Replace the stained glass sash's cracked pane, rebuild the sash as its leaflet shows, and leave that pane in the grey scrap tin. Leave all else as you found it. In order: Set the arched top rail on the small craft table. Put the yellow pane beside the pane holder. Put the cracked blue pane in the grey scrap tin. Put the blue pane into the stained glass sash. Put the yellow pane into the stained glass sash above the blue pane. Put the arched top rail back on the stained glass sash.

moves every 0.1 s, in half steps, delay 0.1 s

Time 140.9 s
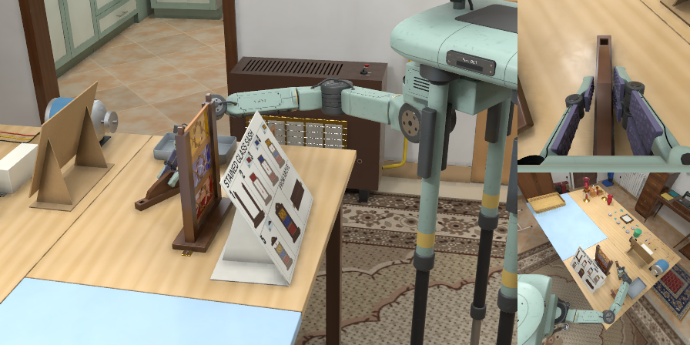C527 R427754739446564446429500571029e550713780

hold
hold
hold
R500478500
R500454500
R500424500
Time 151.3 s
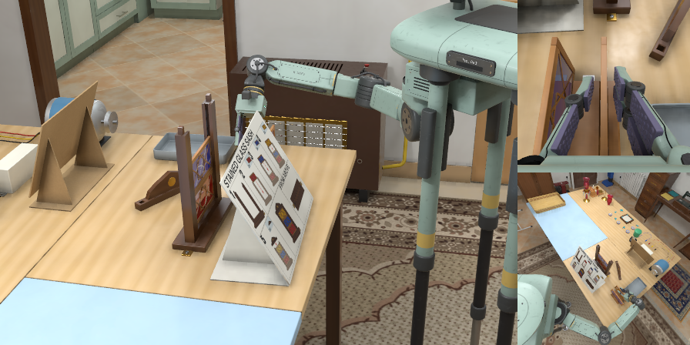C527 R481745776482571432403500526025e578716793

R499452498
R499422498
R499406494
R493404476502500499500
R486408455503500498500
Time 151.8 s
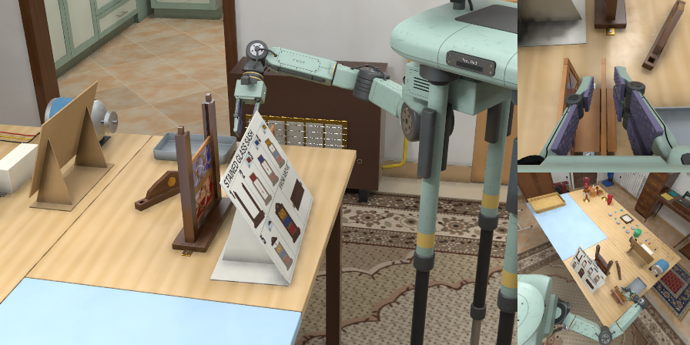C527 R480731775481571432404500526025e577708793

R480416437506500499500
R477418428506500499500
R474420424506500499500
R474420424508500498500
R473418422508500498500
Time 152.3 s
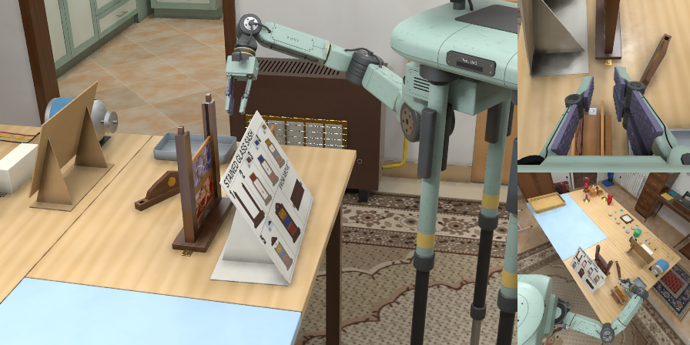C527 R475708759483575436404500526025e570695791

R475418421506500499500
R474420424506500499500
R474420424506500499500
R474418420506500499500
R475424421506500499500
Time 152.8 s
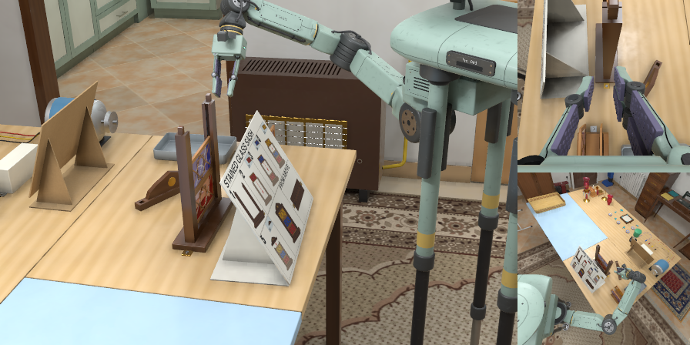C527 R469686739484580442403500526025e558678783

R474428415509500499500e453436442
R471434410509500499500e453436435
R470442406508500498500
R468450402508500498500
R466464399509500499500
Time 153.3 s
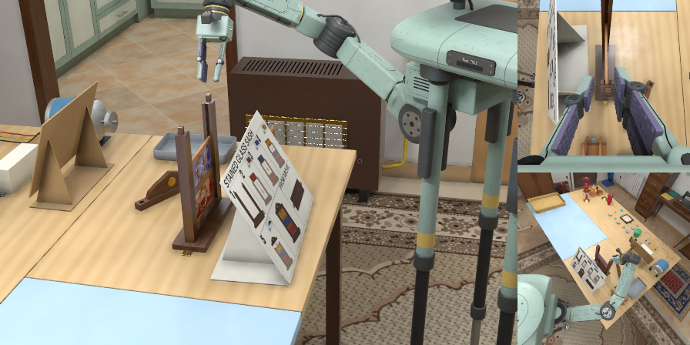C527 R461668716486584448403501526025e545662767

R466476399507500500500
R469494404506500499500
R471512415506500499500e458504439
R477536432506500501500e466522467
R483558454506502501500
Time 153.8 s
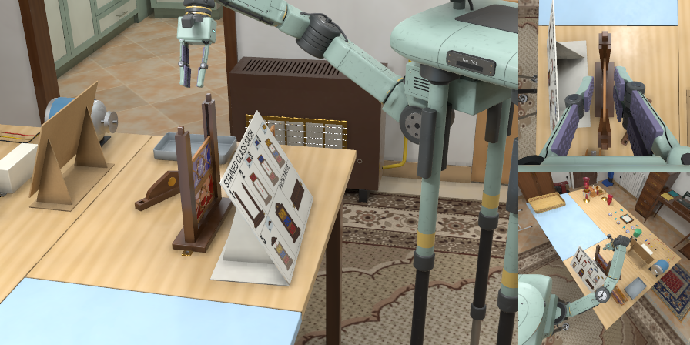C527 R453664691489588454403501525025e533656746

R493582476
R495598489502500499500
R499606498
R500608500
R501604502
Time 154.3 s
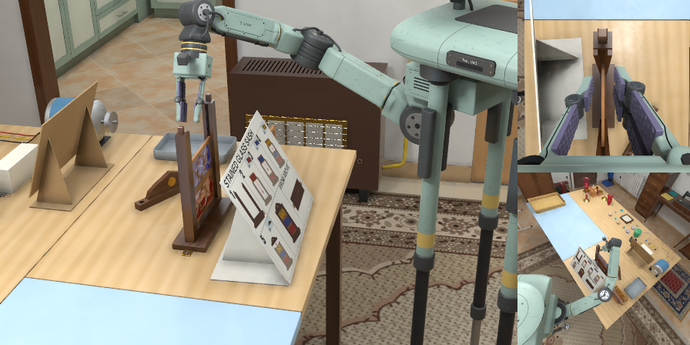C527 R451685684489589457403500526025e530667751

R501600502
R501588502
R501574502
R500554500
R500538500
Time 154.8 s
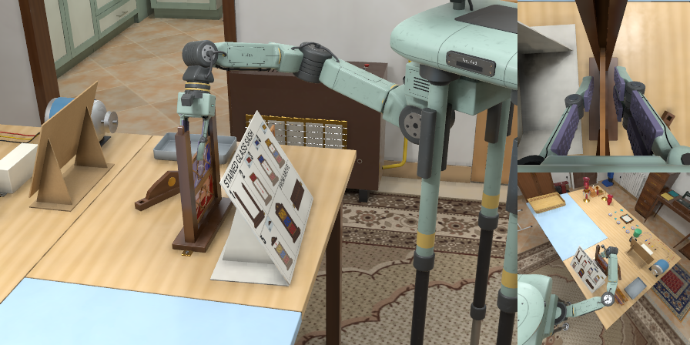C527 R451710684489589456403500526025e530679759

R500520500
hold
hold
R500500500500500500474
hold
hold
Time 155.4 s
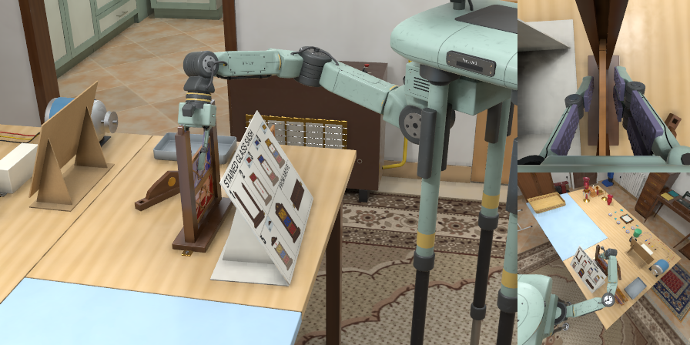C527 R451715684489589456403500526025e530682760

hold
hold
hold
hold
hold
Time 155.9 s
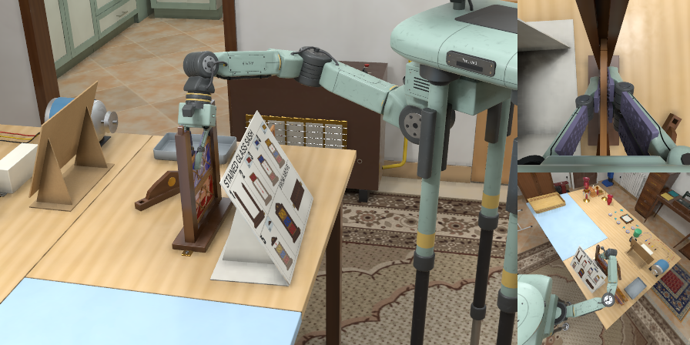C527 R451715684489589456403500526007e530682760

hold
hold
R500476500
R500452500
R500426500
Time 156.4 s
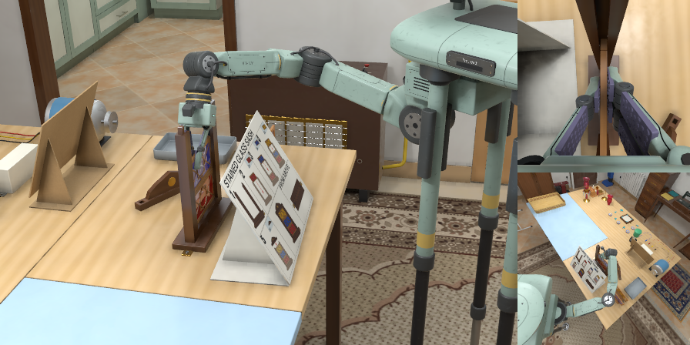C527 R451714684489589456403501526006e530681760

R500414500
R500406500
R500406500
R499406498
R499404498
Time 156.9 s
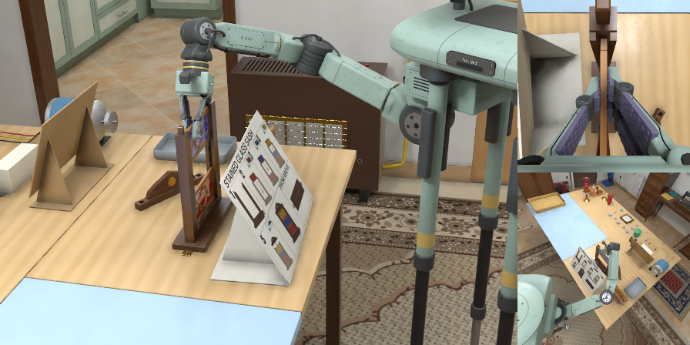C527 R451692684489589456403501526006e530670754

R500404500
R498408501
R498412501501502502500
R496416505
R487436517504508502500
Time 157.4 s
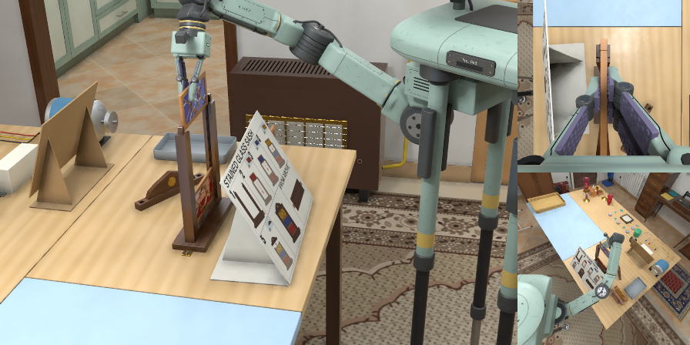C527 R451667684489589456403501526006e529658742

R474462535507514503500
R462486556510522505500
R455498575514528508500
R454506589515532509500
R459510593516534511500
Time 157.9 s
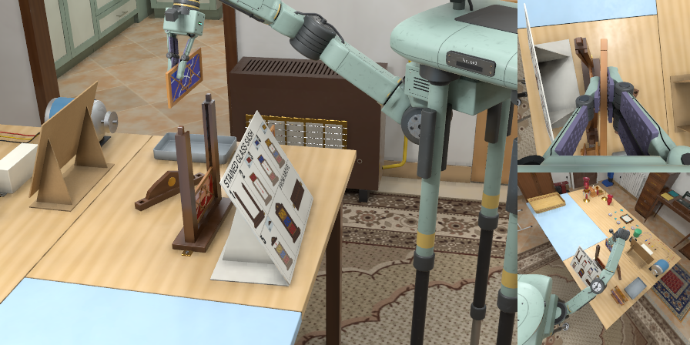C527 R443658695480591464408495540006e530652733

R465514596516536511500
R472516599518536510500e512506539
R477520604517536508500e514516545
R482524605517536508500e514518550
R491524604515534509500e517520555
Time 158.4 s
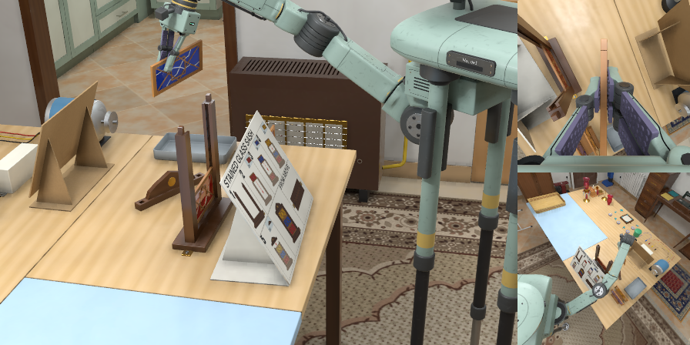C527 R435662721464592487426480565006e533653742

R496524604515534509500e519522554
R497526605515534509500e520518548
R496528608517534508500e516524544
R498528607517534508500e514524538
R498528604517536508500
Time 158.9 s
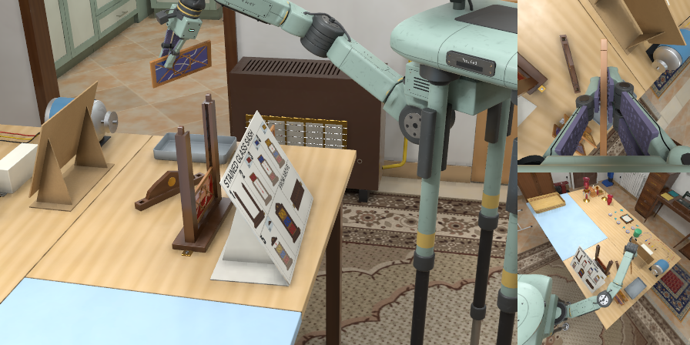C527 R433669749456589513452464580006e538658755

R498530604517536508500
R498534607517536508500
R498544607515534509500
R498552600515532509500
R499560594517532508500
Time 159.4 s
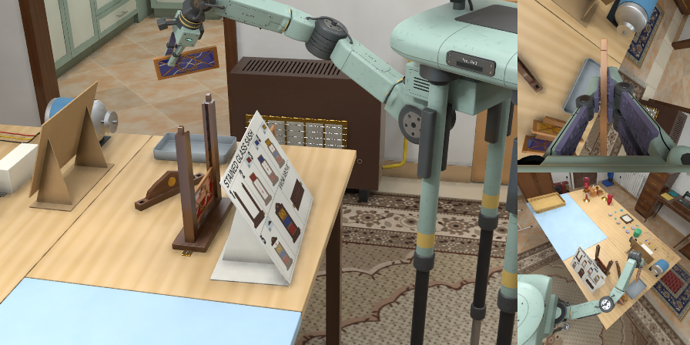C527 R432678777457582539482450585006e541663763

R501570589514530508500
R500580580513526506500
R500590573510524505500
R499594559510520505500
R501602551508516505500
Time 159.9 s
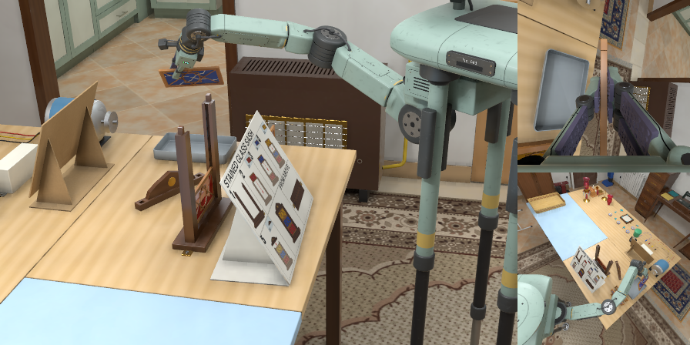C527 R432697799465573559507440579006e542672768

R500608538507512503500
R499610529504510502500
R499604517503508501500
R503600512
R500574504
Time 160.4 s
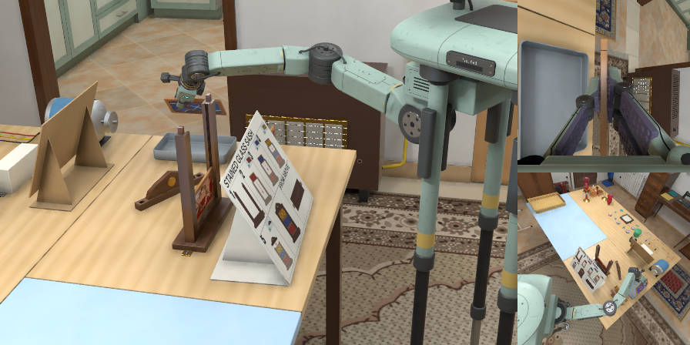C527 R432726810470569566518436575006e540685772

R501550502501500502500
R499524498
hold
hold
hold
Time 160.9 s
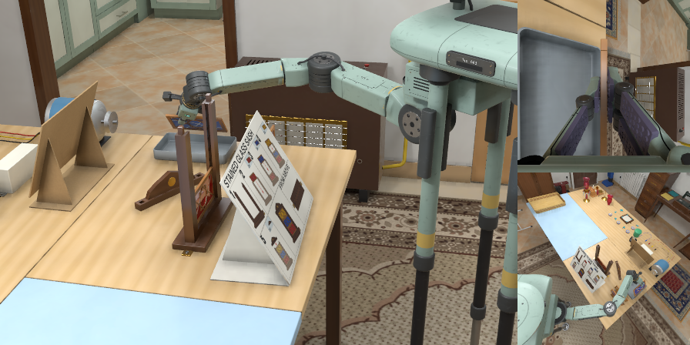C527 R431738810470568567519436574006e540691773

hold
R501516502
R501532502
R500546500
R499546498
R500542500
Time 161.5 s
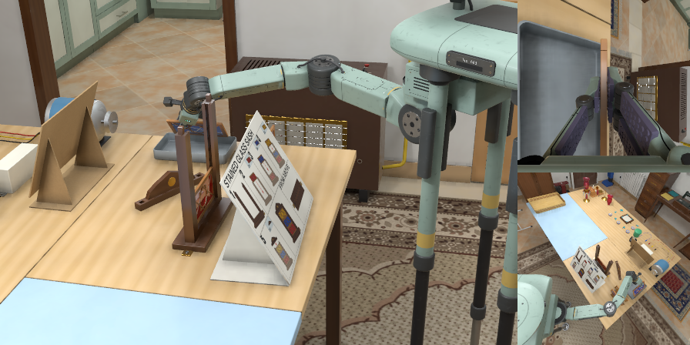C527 R432743810470568567519436574006e540693773

R500532500499500498500
R500518500
R499506498500500500523
hold
hold
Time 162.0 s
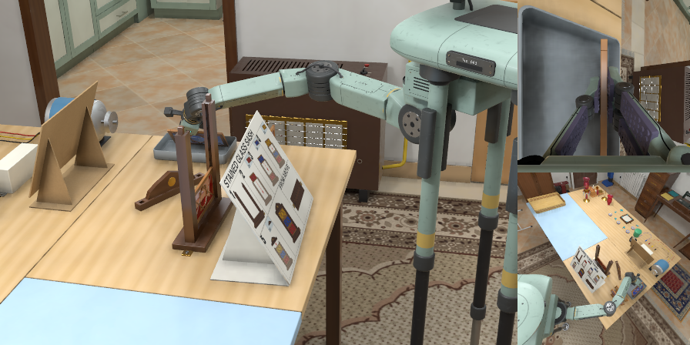C527 R431750810470568566519436574008e539697773

hold
hold
hold
hold
hold
R498502485
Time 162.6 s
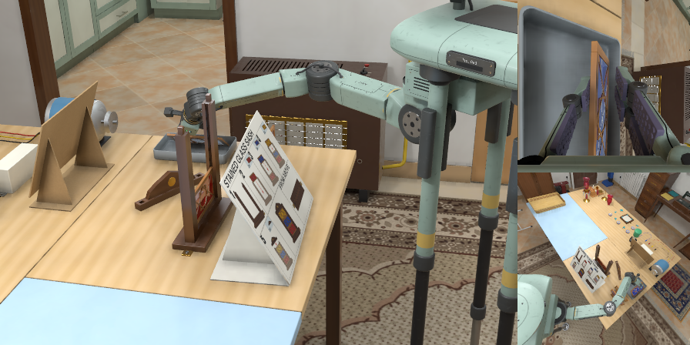C527 R431750810470568567519436574030e539697773

R493506469
R489506460
R491504463
R494494471
R495478480
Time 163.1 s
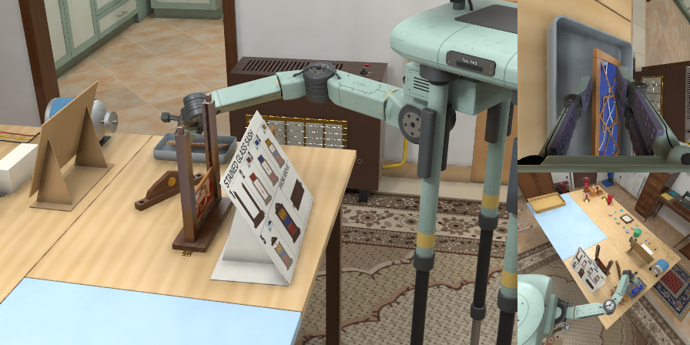C527 R430752803470568567519436574029e537697771

R495450489
R500428496499500498496
R507422496496494498500e512464509
R516434495495490496500e529468520
R524452490492482495500e542476533
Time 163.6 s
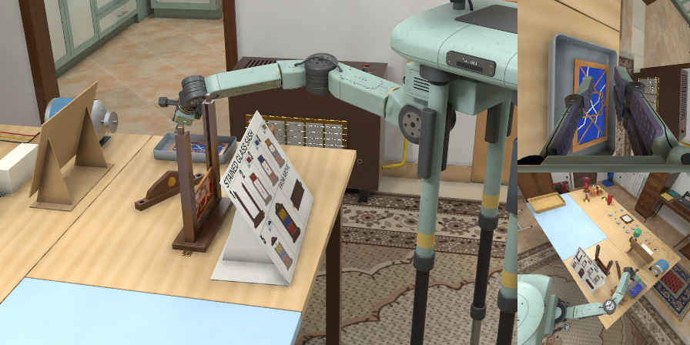C527 R430737800469570565516437576025e538691771

R533466485489474493500e553476540
R542476481486468492500e564482547
R546478479485466491500
R547480478483466492500
R548484475482466490500
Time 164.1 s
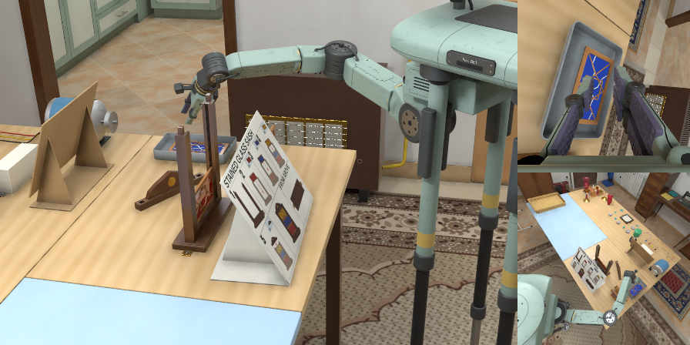C527 R440728795459578548492445583025e552685781

R551490476482466490500
R551494476485466491500
R553496475485464491500
R554498474482464490500
R556500473482464490500
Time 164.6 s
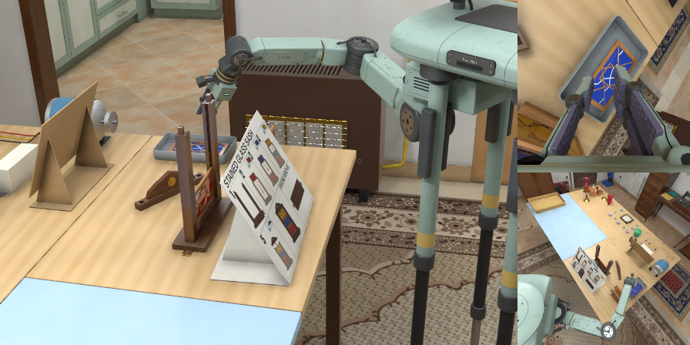C527 R453725789455586523461458582025e568685789

R557502474482464490500
R556502473482464490500
R554502474482466490500
R554504474484466489500
R557504474484464489500
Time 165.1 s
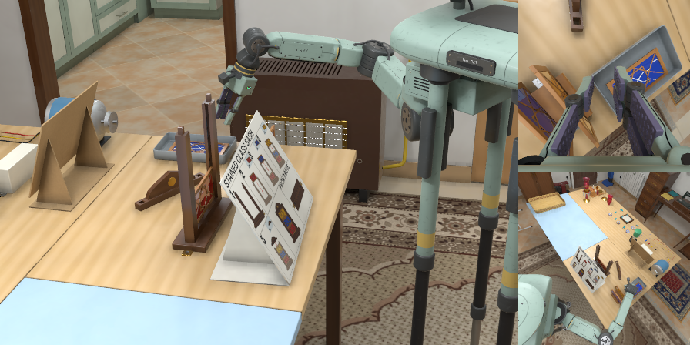C527 R468725782459591496434474571025e579690794

R559502473484464489500
R556502473482464490500
R556502473481464488500
R557502474483464487500
R555500475485466491500
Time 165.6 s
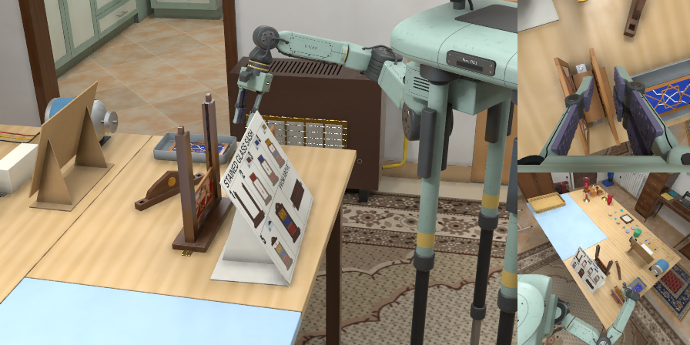C527 R483726775473592471413489548025e586695796

R552502477485468491500
R542514481488474491500
R530526484490480492500
R520538490492488495500
R510538496496494498500
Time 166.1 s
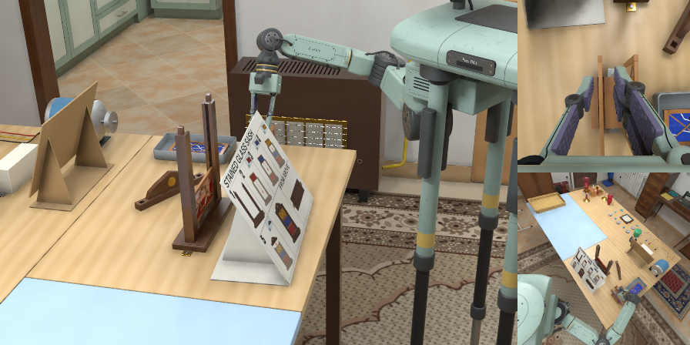C527 R494729770487590457404499527025e588700796

R502524499
R500508500
hold
hold
R500516500
R500532500
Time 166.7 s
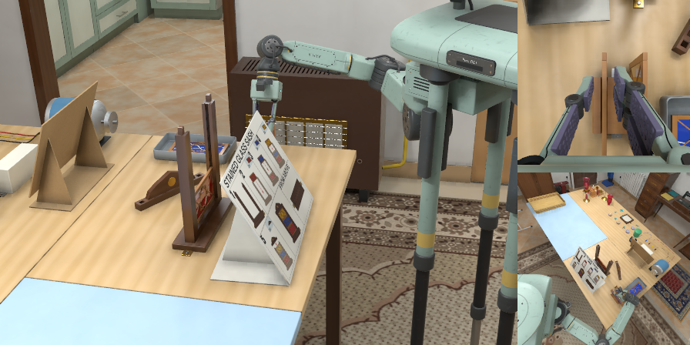C527 R495733769488589456403500526025e589703796

R500546500
R501550502
R500542500
R500530500
R500516500
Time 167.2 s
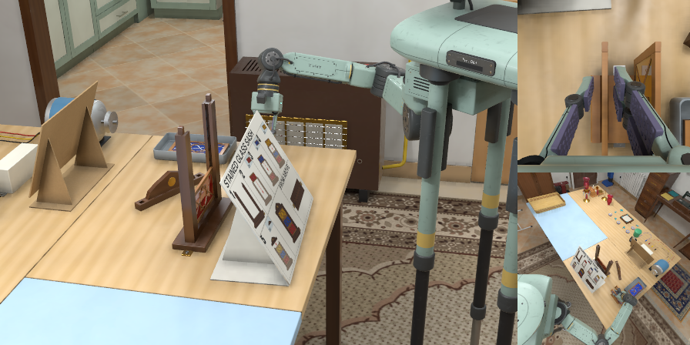C527 R495744770489589456403500526025e590709796

hold
hold
R500500500500500500474
hold
hold
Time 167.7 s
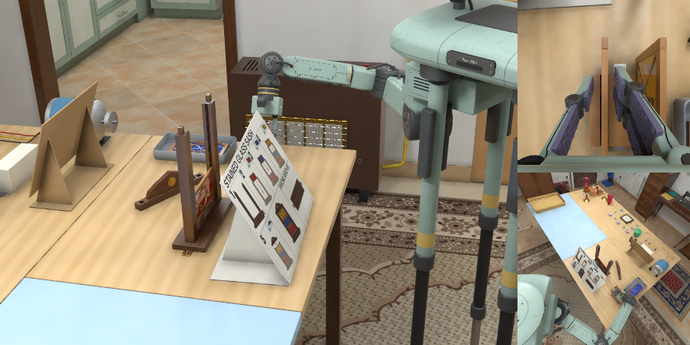C527 R495746770488589456403500526024e590710796

hold
hold
hold
hold
hold
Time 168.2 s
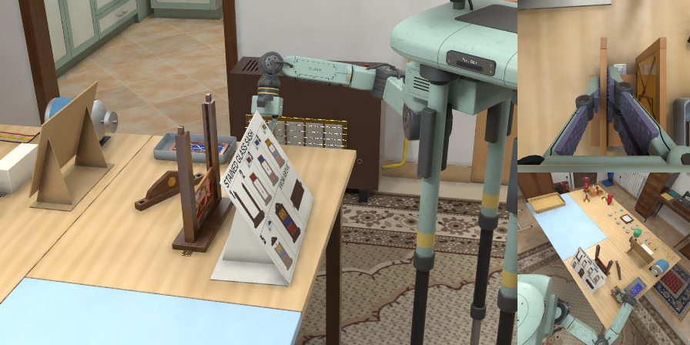C527 R495746770488589456403500526007e590710796

hold
hold
R500478500
R499452498
R495420491
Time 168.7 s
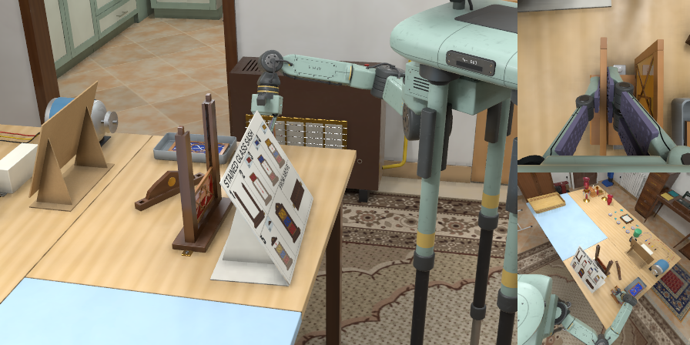C527 R495743770488589456403500526006e590709796

R491402482
R483398468
R476398454
R471402445
R472404442
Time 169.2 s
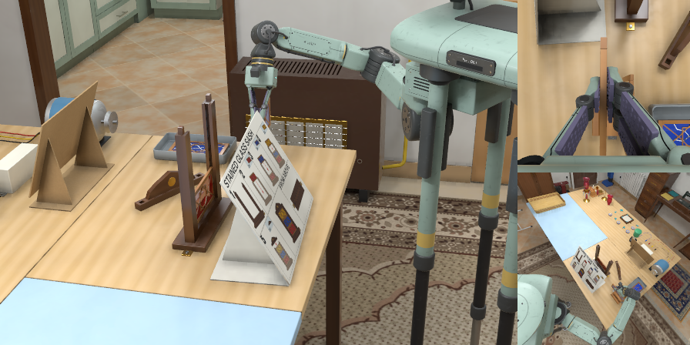C527 R491718762489589456403500526006e583696795

R471404445
R471404445
R473404444
R472402442
R470404443
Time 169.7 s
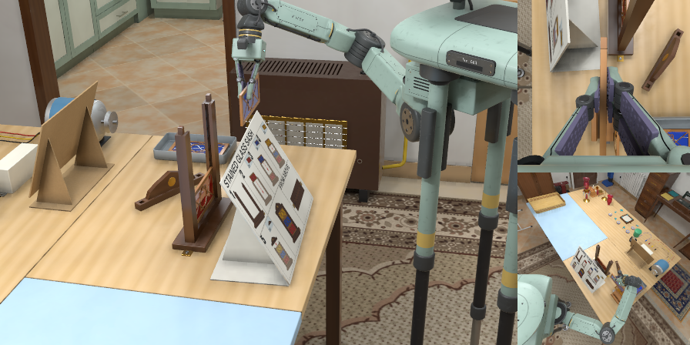C527 R483692747489589456403500526006e571680789

R469406442
R467412436
R463416429
R460428424
R458438416
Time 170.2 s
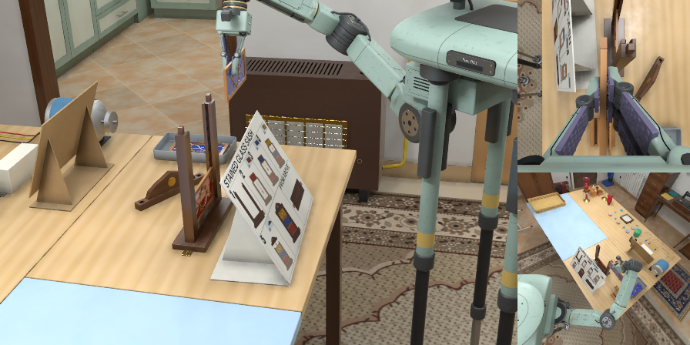C527 R474669730489589456403501526006e556664776

R452450407
R450460404
R448474400
R448486400
R448494400
